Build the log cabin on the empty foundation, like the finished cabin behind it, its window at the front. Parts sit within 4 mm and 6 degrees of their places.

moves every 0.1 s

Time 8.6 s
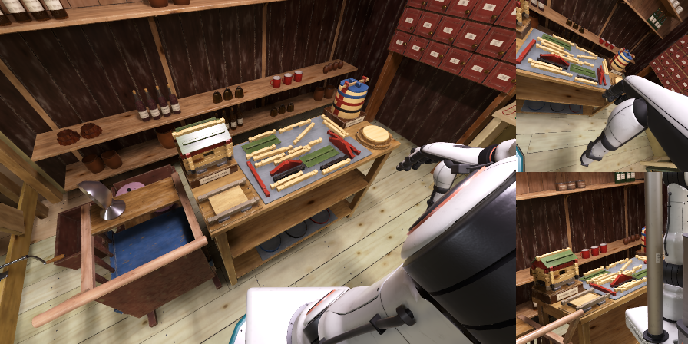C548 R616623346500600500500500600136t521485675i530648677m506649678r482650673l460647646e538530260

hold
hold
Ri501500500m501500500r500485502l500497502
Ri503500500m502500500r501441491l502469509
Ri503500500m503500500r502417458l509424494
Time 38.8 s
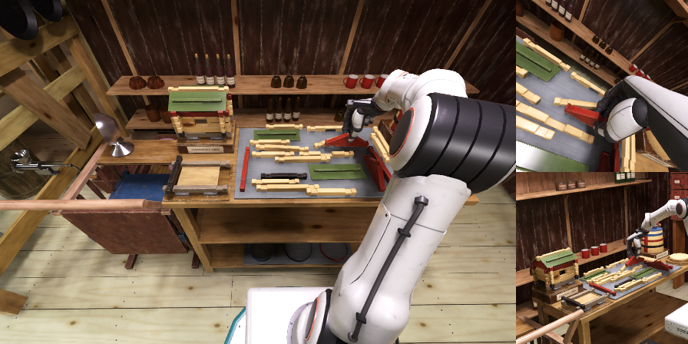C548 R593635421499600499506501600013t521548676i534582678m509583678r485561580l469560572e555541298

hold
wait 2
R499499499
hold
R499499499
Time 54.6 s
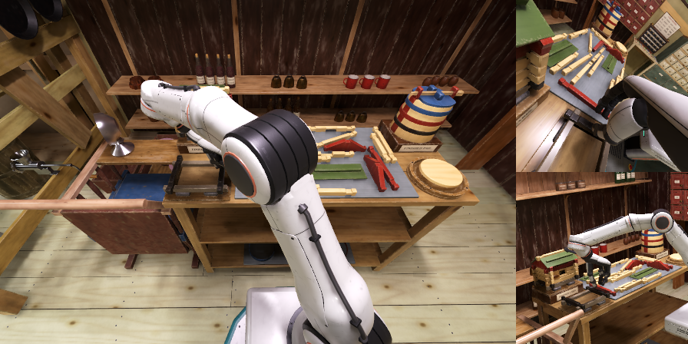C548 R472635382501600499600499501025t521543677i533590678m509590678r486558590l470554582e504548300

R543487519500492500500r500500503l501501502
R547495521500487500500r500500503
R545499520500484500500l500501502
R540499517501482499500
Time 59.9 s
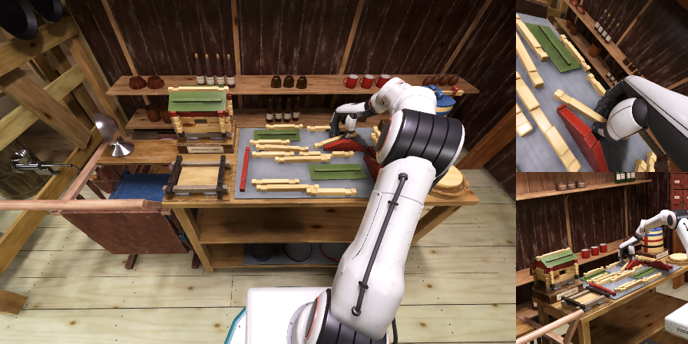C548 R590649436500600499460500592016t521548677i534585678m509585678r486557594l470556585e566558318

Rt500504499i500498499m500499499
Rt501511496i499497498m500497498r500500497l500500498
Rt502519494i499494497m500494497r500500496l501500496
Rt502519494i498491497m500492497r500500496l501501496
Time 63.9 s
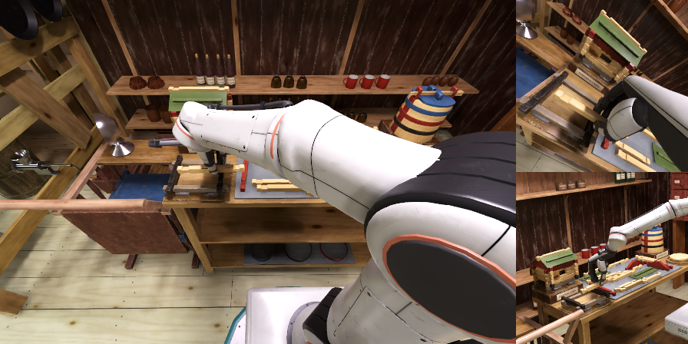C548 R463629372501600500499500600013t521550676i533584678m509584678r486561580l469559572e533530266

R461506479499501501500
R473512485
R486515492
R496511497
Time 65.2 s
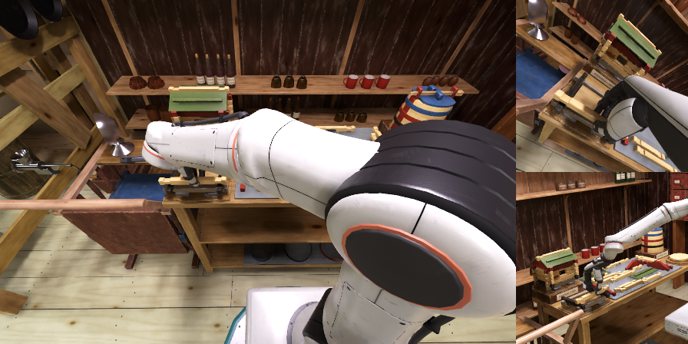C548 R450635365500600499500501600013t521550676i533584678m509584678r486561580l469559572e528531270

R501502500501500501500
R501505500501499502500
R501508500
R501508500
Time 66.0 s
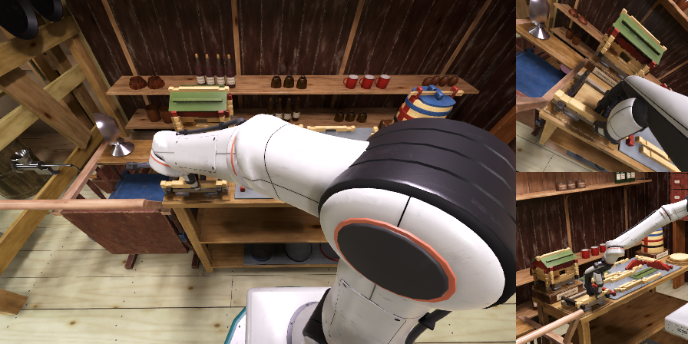C548 R450640366499600500499500600013t521550676i533584678m509584677r486561580l469559572e527531271

hold
R501500499501501500500t501509497i499495498m500496498
Rt500499500i500499500m500499500
R501499499i500501500m500501500
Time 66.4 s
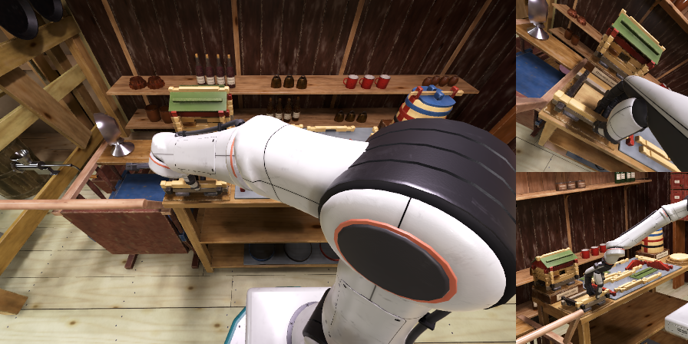C548 R450640366499600501500499600014t521549676i533584678m509584678r486561580l469559572e527531270

Rt500499500i500502500m500502500
Rt500499500i500503500m500503500
Rt500498500i500503500m500503500
Rt500495500i500504500m500505500r500499502l501498504
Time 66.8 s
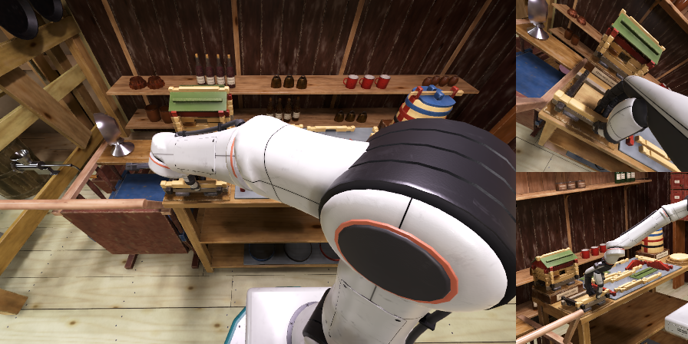C548 R450640365499600501500499600019t521547677i534587678m509588678r486561580l469559572e527531270

Rm500503500r500497509l500498505
Rr500499507l501498508
R501497499r500499503l501499506
R501488499r500500503l500500504
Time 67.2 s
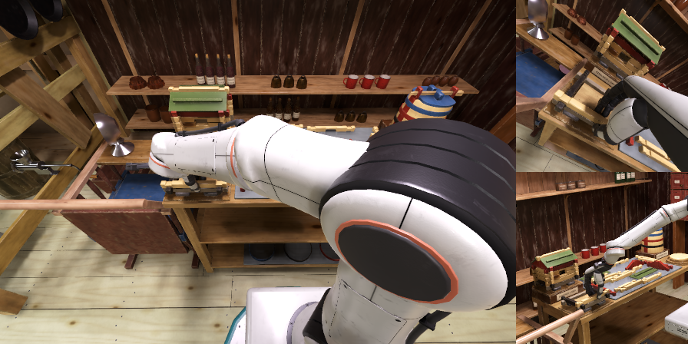C548 R450640365499600501500499600026t521543676i534590678m509591678r486559587l470556580e527531270

R503478500l500500502
R517474505r500501504l500500503
R534478509r500500503
R547487512r500500503
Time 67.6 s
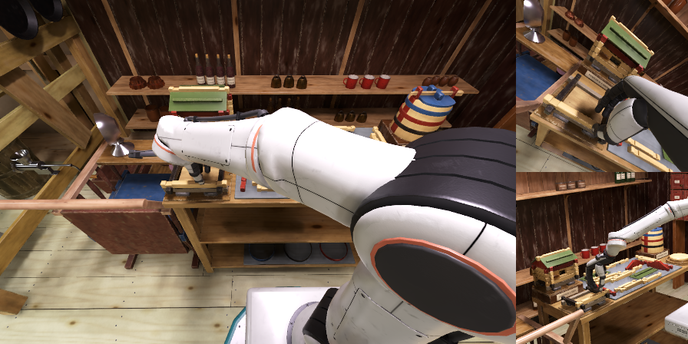C548 R458631367499600501500499600026t521543676i534590678m509591678r486559591l469556584e533530266

R553495513501500500500r500499502l501499501
R555501514r500499502
R555502514
R555502514502501499500
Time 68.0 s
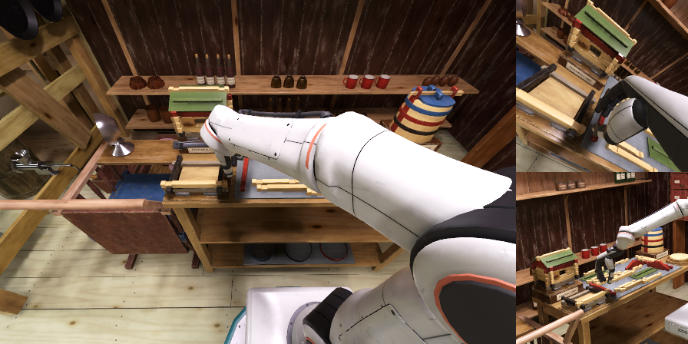C548 R480630373498600501500498600026t521543676i534590678m509591678r486557594l470555585e540530258

R555501513
R555501513502501499500
R555501514502501499500
R555501513503501499500
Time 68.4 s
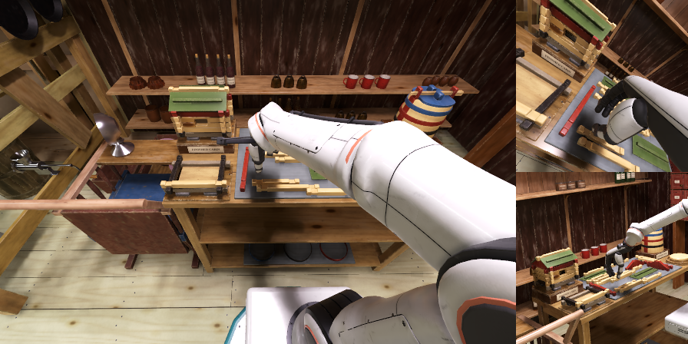C548 R504631379498600504500496600026t521543677i534590678m509591678r486557594l470555585e541530252

R554502513
R556502514502500498500
R556502514503500498500
R554502513
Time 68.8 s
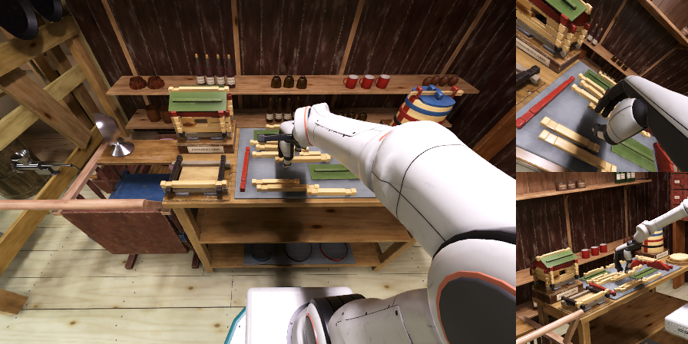C548 R527632385498600507500493600026t521543677i534590678m509591678r486557594l470555585e539530252

R555502513502501499500
R556501514502501499500
R555502513502501498500
R555502513503501498500
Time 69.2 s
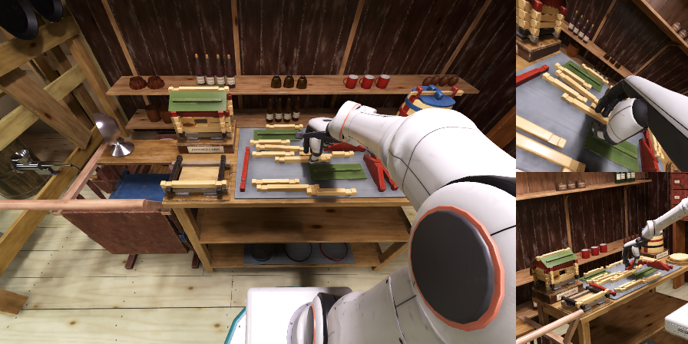C548 R551632391499600510501490600026t521543677i534590678m509591678r486557594l470555585e538530260

R554503513
R555503513502500499500
R553502513502500499500
R554502513503500498500
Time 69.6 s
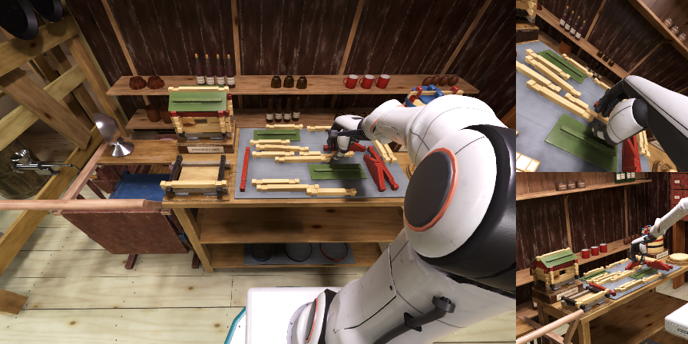C548 R574634397499599512501488599026t521543677i534590678m509591678r486557594l470555585e543531270

R554502513
R553502513502501499500
R552501513502501499500
R553502513502501499500
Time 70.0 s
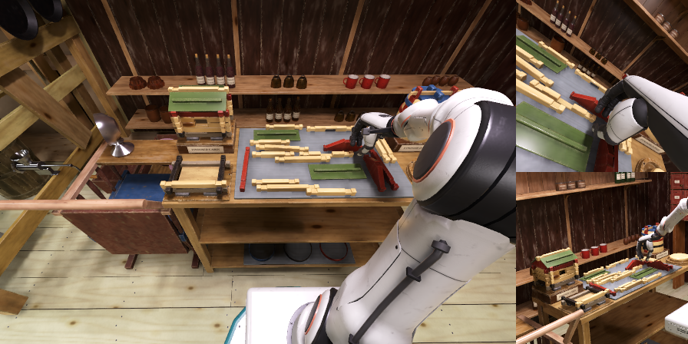C548 R598635403500599515502485599026t521543677i534590678m509591678r486557594l470555585e552534282

R553502513
R552502513502500499500
R553501513
R549502512
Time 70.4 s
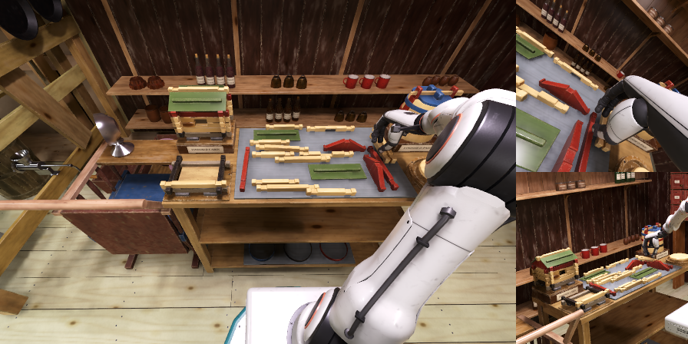C548 R621636409500599516501484599026t521543677i534590678m509591678r486557594l470555585e565541292

R544503511
R532506508501501499500
R520508505
R508505502
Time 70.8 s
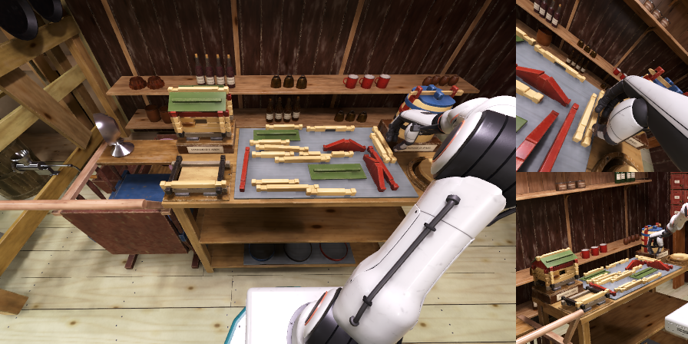C548 R637639413500599517502483599026t521543677i534590678m509591678r486557594l470555585e574548298

R501501500
hold
hold
hold
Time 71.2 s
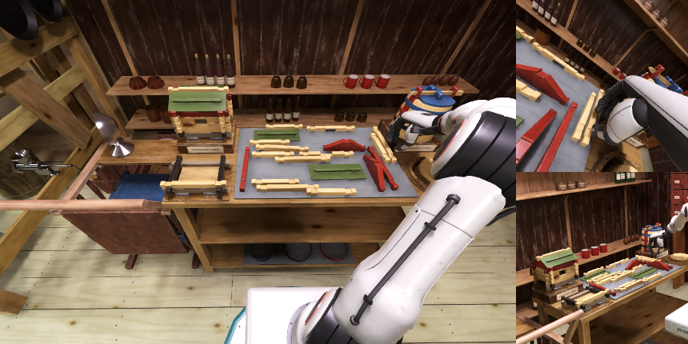C548 R637639413500599517502483599026t521543677i534590678m509591678r486557594l470555585e574548299

hold
R498498499
R497497499
hold
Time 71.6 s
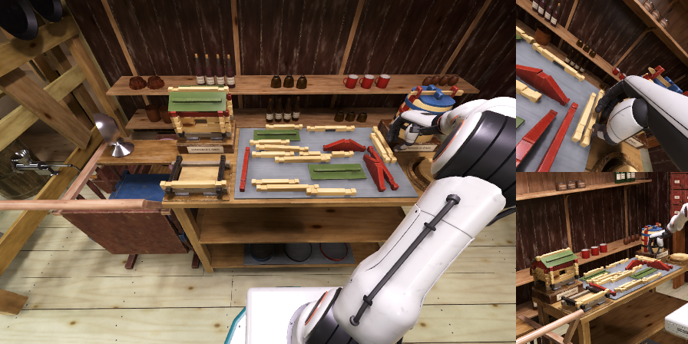C548 R637639413501598517502483598026t521543677i534590678m509591678r486557594l470555585e574547298

R498499499
hold
hold
R500503499
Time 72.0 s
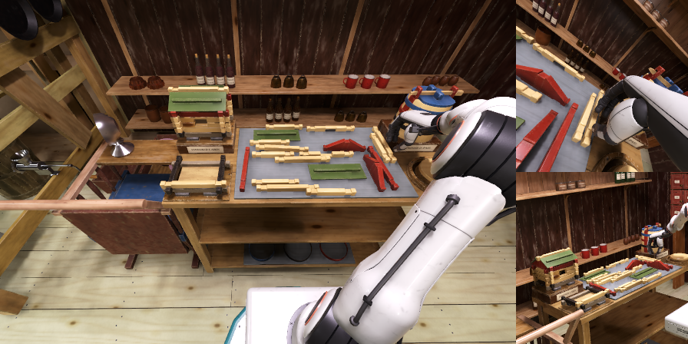C548 R636639413501598517502483598026t521543677i534590678m509591678r486557594l470555585e574547298

R500507498501499501500
R499509498
R499508499
R499506499
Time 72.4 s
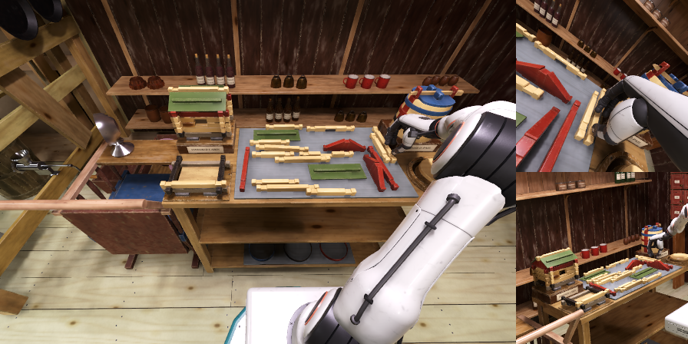C548 R636643413500598518501482598026t521543677i534590678m509591678r486557594l470555585e575548299

R499504498
R500501496
R500500492
R499499488
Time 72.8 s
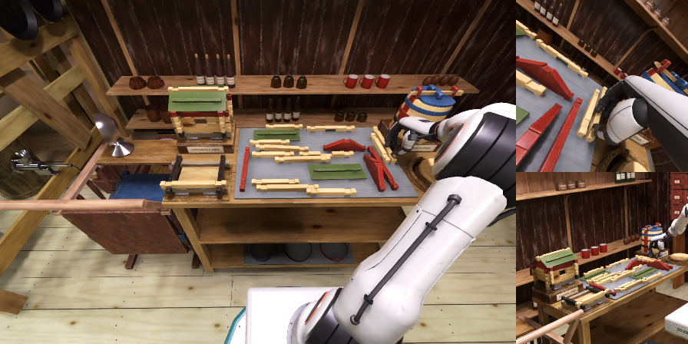C548 R636644411500598518501482598026t521543676i534590678m509591678r486557594l470555585e575548298

R499498484
R500498479
R499499474
R499499472
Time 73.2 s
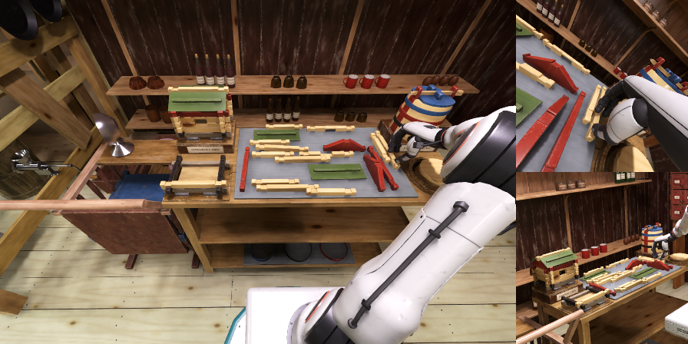C548 R636644401500598519501481598026t521543676i534590678m509591678r486557594l470555585e573545294

R499499471
R499499471499500500500
R500499472
R499499472
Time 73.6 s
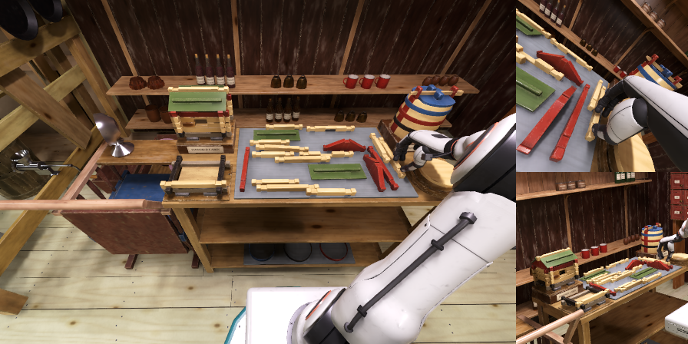C548 R636644391500598519501481598026t521543676i534590678m509591678r486557594l470555585e570541287

R499500473
R499500483
hold
hold
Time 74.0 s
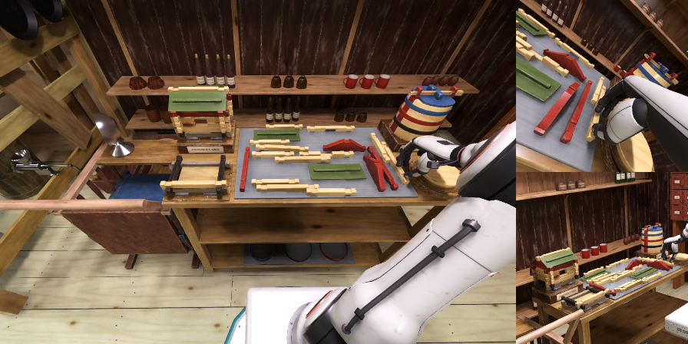C548 R636644383500598518501482598026t521543676i534590678m509591678r486557594l470555585e568539284

hold
hold
hold
Rt501500500
R500499499
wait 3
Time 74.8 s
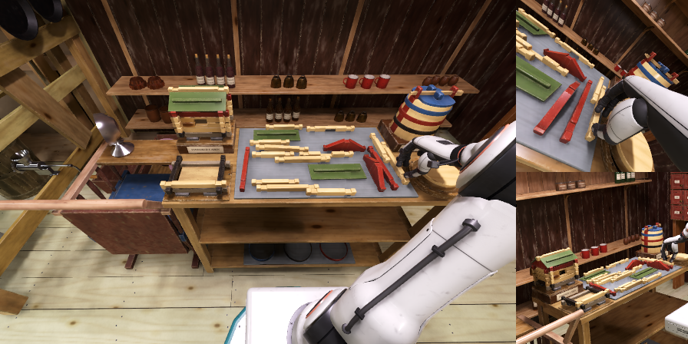C548 R636644383500598518501482598026t522543676i534590678m509591678r486557594l470555585e569539284

R499489500t499500500m500499500
R499481501500502500500
R499484504499508500500
R499495507498513500500
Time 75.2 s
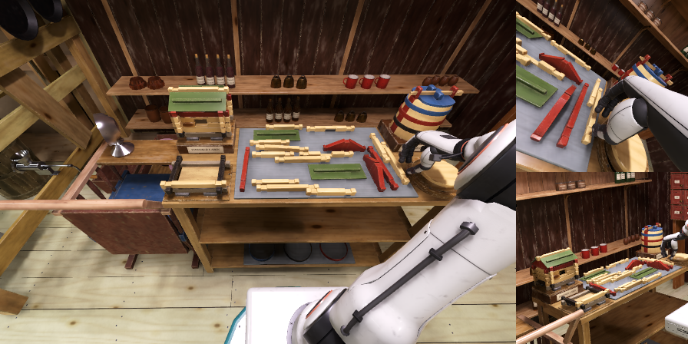C548 R636639384500599517507483598026t521543676i534590678m509590678r486557594l470555585e566538283

R499499507498516500500
R498499506498518500500
R499499505498518500500
R499499504498518499500
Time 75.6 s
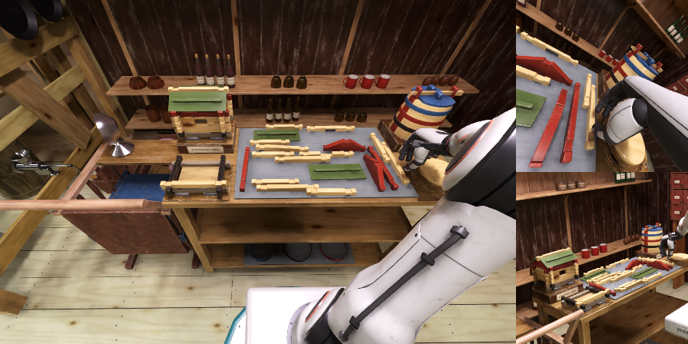C548 R636639387503599513532487594026t521543676i534590678m509590678r486557594l470555585e561536282

R499499504498516499500
R498498503498514500500
R499499503498513500500
R499499503499513500500
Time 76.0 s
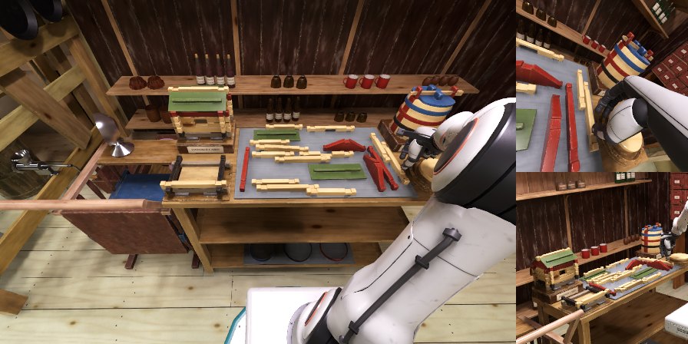C548 R636639388505599509552489585026t521543676i534590678m509590678r486557594l470555585e558535282

R499499503499512500500
R499499503499512500500
R499499503499513501500
R499499503498514501500
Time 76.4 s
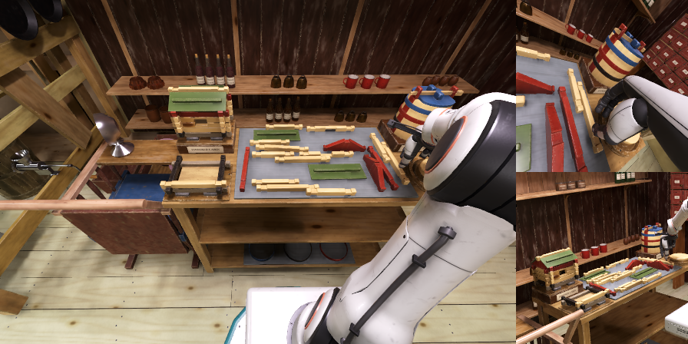C548 R636639390506600507565491575026t521543676i534590678m509590678r486557594l470555585e556535284

R500499504498516501500
R500499504498517501500
R500499504498518501500
R500499504499518501500
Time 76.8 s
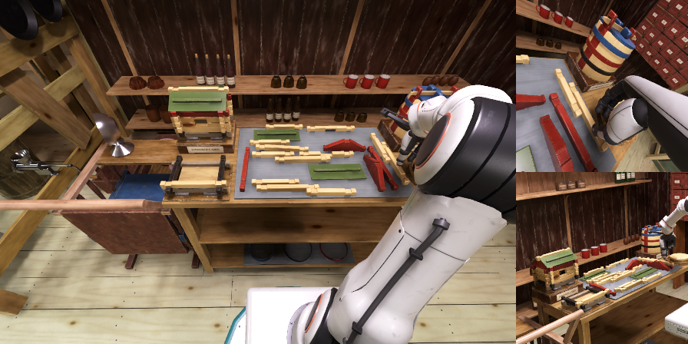C548 R636639392505600503584494554026t521543676i534590678m509590678r486557594l470555585e556537288

R500500504499518501500
R500499504499518501500
R500500503498518502500
R500500503498518502500
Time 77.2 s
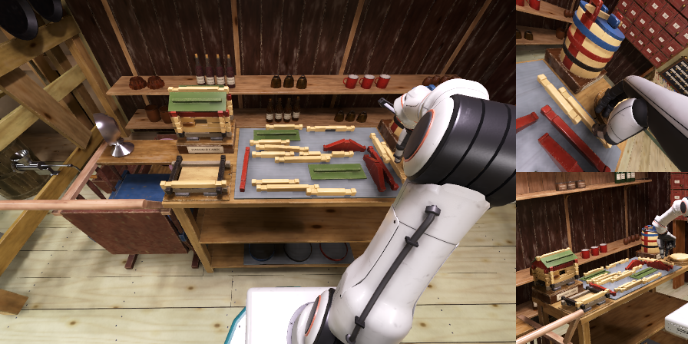C548 R637639393503600501596497529026t521543676i534590678m509590678r486557594l470555585e557539294

R500501504499517502500
R499500505499516502500
R499501505499513502500
R499502506500509501500
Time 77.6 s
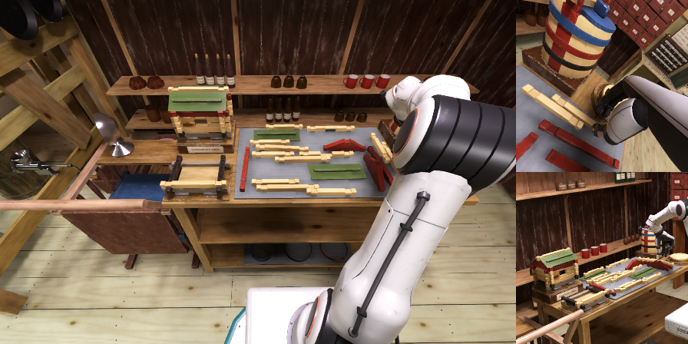C548 R637639395500600499600500506026t521543676i534590678m509590678r486557594l470555585e559543301

R499502504500505500500
hold
R500499499
hold
hold
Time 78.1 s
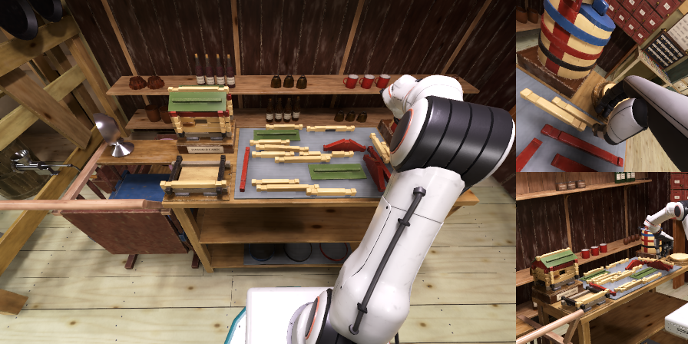C548 R636640397500600499600500501026t521543676i534590678m509590678r486557594l470555585e559545303

hold
hold
R500498499
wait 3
R499506498500500501500
